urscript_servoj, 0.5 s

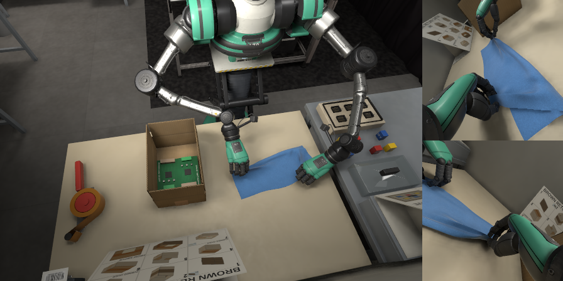R joints 51 50 -71 114 10 -59 68, 530 -120 841, 28 3 -96, 95 13 28, 0, tips 17 45 122, 22 60 125, 5 58 125, -12 53 121, -27 56 109. L joints 75 36 -84 65 110 -54 -61, 579 134 814, 1 0 -100, -24 97 0, 14, tips 16 -34 122, 21 -62 124, 4 -65 124, -12 -62 122, -27 -64 110. Torso joints 260. Base. Camera 886 -307 1711, -50 9 -86, 17 99 0
servoj([0.8897, 0.8673, -1.2311, 1.9894, 0.1669, -1.0228, 1.1883]) # right
rq_move(255) # right
set_thumb([0.017, 0.045, 0.122]) # right
set_index([0.022, 0.060, 0.125]) # right
set_middle([0.005, 0.058, 0.125]) # right
set_ring([-0.012, 0.053, 0.121]) # right
set_little([-0.027, 0.056, 0.109]) # right
servoj([1.3046, 0.6368, -1.4630, 1.1401, 1.9162, -0.9406, -1.0621]) # left
rq_move(217) # left
set_thumb([0.016, -0.034, 0.122]) # left
set_index([0.021, -0.062, 0.124]) # left
set_middle([0.004, -0.065, 0.124]) # left
set_ring([-0.012, -0.062, 0.122]) # left
set_little([-0.027, -0.064, 0.110]) # left
set_torso([0.260])
set_base([0.000, 0.000, 0.0000])

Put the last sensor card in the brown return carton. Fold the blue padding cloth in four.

servoj([0.8908, 0.8654, -1.2311, 1.9867, 0.1686, -1.0225, 1.1868]) # right
set_thumb([0.020, 0.075, 0.104]) # right
set_index([0.020, 0.038, 0.116]) # right
set_middle([0.005, 0.048, 0.120]) # right
servoj([1.3014, 0.6321, -1.4657, 1.1314, 1.9145, -0.9417, -1.0663]) # left
rq_move(151) # left
set_thumb([0.015, -0.019, 0.124]) # left
set_index([0.022, -0.074, 0.126]) # left
set_middle([0.004, -0.074, 0.126]) # left
set_ring([-0.012, -0.072, 0.122]) # left
set_little([-0.027, -0.074, 0.110]) # left
set_base([0.000, 0.000, -0.0001])
